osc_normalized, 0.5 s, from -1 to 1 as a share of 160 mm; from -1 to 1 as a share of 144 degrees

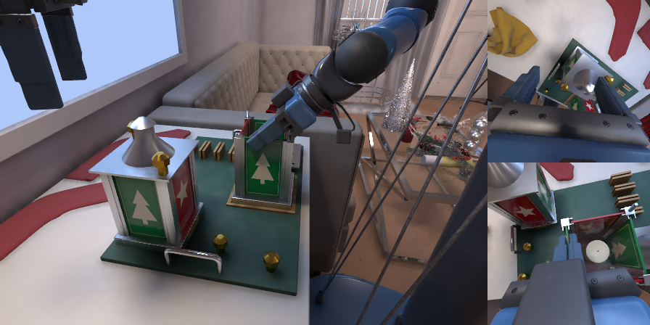R 387 -73 940, 68 -18 -71, -26 -97 0, 6. L 630 73 1097, 3 -2 -100, 18 -98 3, 94. Base. Camera 439 402 1179, -5 -86 -51, -100 6 0

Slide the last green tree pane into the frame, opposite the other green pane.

[0.001, 0.001, -0.018, 0.000, -0.002, 0.000, 0.55, 0.000, 0.000, 0.000, 0.000, 0.000, 0.000, -1.00, 0.000, 0.000, 0.000]
